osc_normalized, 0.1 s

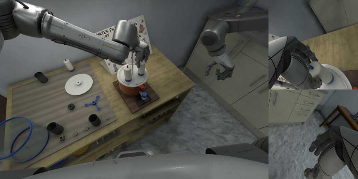R 490 -466 205, 0 0 -100, -51 -86 0, 42, tips 14 22 134, 26 79 135, 7 80 135, -11 44 71. L 591 -94 232, -1 0 -100, -79 61 1, 37, tips 14 -24 134, 26 -78 135, 7 -77 135, -11 -44 65. Base. Head -6 56. Camera 127 -9 665, 56 -6 -83, -10 -100 0

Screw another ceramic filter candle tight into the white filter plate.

[0.000, 0.000, 0.000, 0.000, 0.000, 0.000, 0.19, 0.000, 0.000, 0.000, 0.000, 0.000, 0.000, 0.000, 0.000, 0.000, 0.000, 0.000, 0.000, 0.001, -0.004, 0.000, 0.004, 0.005, 0.322, 0.26, 0.006, -0.037, 0.000, -0.001, 0.026, 0.000, 0.000, 0.033, 0.000, 0.000, 0.000, 0.031, 0.000, 0.000, 0.000, 0.000, 0.000]
